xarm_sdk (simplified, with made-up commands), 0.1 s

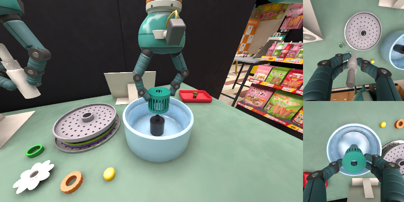R 416 -78 145, 0 0 -100, -1 100 0, 48, tips 0 -33 145, 12 33 147, -12 32 147. L 416 180 193, 1 0 -100, 1 -100 0, 11, tips 0 14 144, 12 -13 146, -12 -14 146. Base. Head -11 30. Camera 196 -16 250, 85 -16 -50, -19 -98 0
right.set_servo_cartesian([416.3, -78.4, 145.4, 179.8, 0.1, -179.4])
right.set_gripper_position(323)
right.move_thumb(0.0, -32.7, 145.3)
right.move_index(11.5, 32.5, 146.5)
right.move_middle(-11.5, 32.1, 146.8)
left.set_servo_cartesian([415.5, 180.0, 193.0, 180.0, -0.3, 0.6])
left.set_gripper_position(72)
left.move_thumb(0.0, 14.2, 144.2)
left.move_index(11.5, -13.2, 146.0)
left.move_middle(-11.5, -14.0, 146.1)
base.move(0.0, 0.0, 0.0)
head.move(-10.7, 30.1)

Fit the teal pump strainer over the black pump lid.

right.set_servo_cartesian([416.3, -77.4, 133.3, 179.6, 0.2, -179.5])
right.set_gripper_position(224)
right.move_thumb(0.0, -19.6, 142.5)
right.move_index(11.5, 21.5, 144.5)
right.move_middle(-11.5, 21.4, 144.9)
left.set_servo_cartesian([415.4, 179.6, 193.6, 179.9, -0.3, 0.6])
left.set_gripper_position(1)
left.move_thumb(0.0, -9.0, 131.9)
left.move_index(11.5, 4.9, 137.9)
left.move_middle(-11.5, 5.6, 136.8)
base.move(0.0, -0.2, 0.0)
head.move(-10.5, 30.0)
